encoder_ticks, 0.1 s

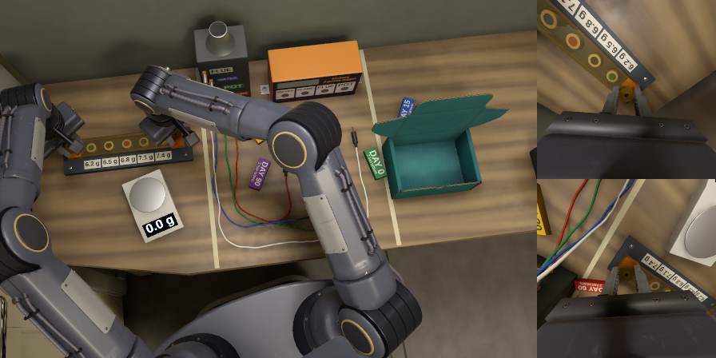R joints -18 65 18 60 -36 70 16, 563 49 886, 0 0 -100, -48 88 0, 27. L joints 6 52 1 63 -23 66 33, 610 275 886, 0 0 -100, -47 88 0, 26. Torso joints 501. Base. Camera 109 -14 1965, 26 -9 -96, -32 -95 0
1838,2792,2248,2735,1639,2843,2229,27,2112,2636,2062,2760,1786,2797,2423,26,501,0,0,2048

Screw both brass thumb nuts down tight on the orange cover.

1811,2784,2188,2736,1696,2825,2502,20,2140,2638,2117,2760,1739,2808,2152,20,501,0,0,2048
